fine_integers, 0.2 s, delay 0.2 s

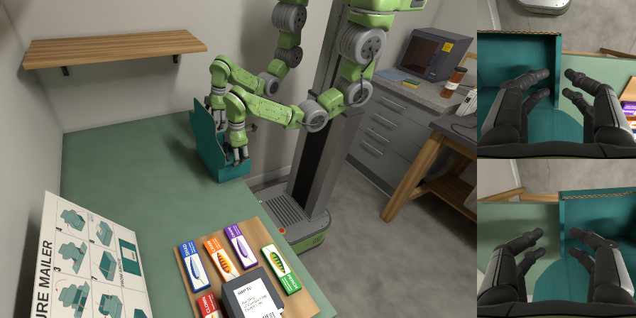R 478 -106 941, 17 0 -99, -2 100 0, 40, tips 18 -28 147, 18 28 147, -18 28 146, -18 -28 146. L 480 125 917, 0 0 -100, -5 100 0, 23, tips 19 19 146, 18 -19 147, -18 -19 147, -18 18 147. Base. Camera 831 803 1550, -37 -68 -64, -89 44 4
47752,-10577,94111,-366,29711,14,3960,1839,-2779,14670,1842,2781,14658,-1842,2769,14625,-1842,-2755,14638,47982,12510,91686,-836,31402,30,2276,1853,1944,14635,1842,-1932,14654,-1842,-1874,14673,-1842,1806,14693,0,0,0

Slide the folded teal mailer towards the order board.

47771,-10586,94089,-367,29714,16,4011,1839,-2776,14675,1842,2783,14597,-1842,2780,14619,-1842,-2734,14631,48036,12175,92319,-915,31396,40,575,1853,1050,14383,1842,-672,14254,-1842,-559,14274,-1842,451,14241,0,2,-1
